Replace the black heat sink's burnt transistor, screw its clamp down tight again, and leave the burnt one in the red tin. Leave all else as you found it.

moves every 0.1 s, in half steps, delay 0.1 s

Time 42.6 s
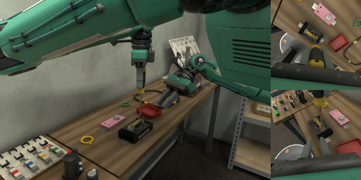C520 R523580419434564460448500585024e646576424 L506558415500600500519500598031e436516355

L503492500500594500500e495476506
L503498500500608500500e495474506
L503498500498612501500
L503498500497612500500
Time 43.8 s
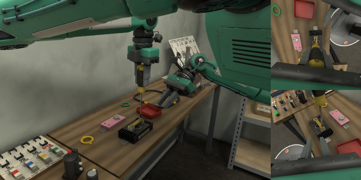C520 R524580419434564460448500585024e646576424 L507557415500600500556500417031e434503359

L504498495499610498500
L502496496500612500500e497478502
L500496497500612500500
L499498496498612501500
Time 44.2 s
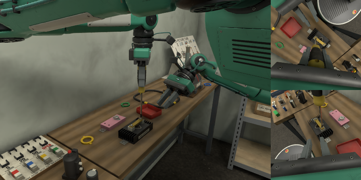C520 R524580419434564460448500585024e646576424 L507557415501600500476501403031e433499359

L499498496498612501500
L500498497500612500500
L499498498500612500500e497480500
L498498497500612500500
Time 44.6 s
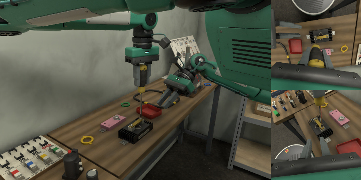C520 R524580419434564460448500585024e646576424 L507557414500600500412500452031e433496359

L499498498498606501500
L499506498498582501500
L500512500500554500500
L502510499499526498500
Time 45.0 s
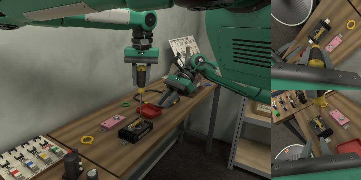C520 R524580419434564460448500585024e646576423 L506558414500600500402500518031e432493359

hold
L502504499500500500500
hold
L502504496500492500500
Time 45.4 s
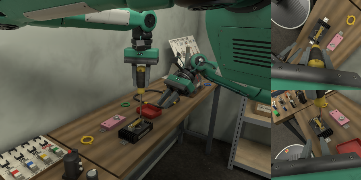C520 R524580419434564460448500585024e646576423 L506558414500600500403500525031e432493359

L503504498502454499500
L503504498502412499500
L504504499500392500500e504518502
L506504501500390500500
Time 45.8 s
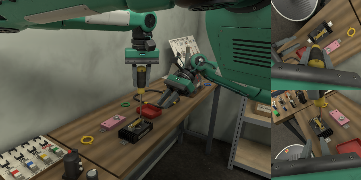C520 R524580419434564460448500585024e646576423 L506558414500600500401500483031e432494359

L507504500503390500500
L504504499503388500500e500518497
L504504502503388498500
L504504502502388499500
